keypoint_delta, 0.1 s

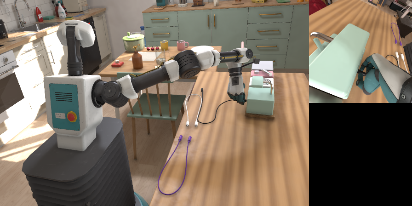R 377 642 1118, 32 95 8, -39 21 -90, 0, tips 17 36 105, 18 57 108, 7 45 63, -10 43 55, -22 41 51. Base. Camera 1468, -5 47 88, 100 10 0

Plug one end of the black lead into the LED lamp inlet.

R504498498501500500501501500t503520488i505479484m500499500r500500500l501499501 B500500500
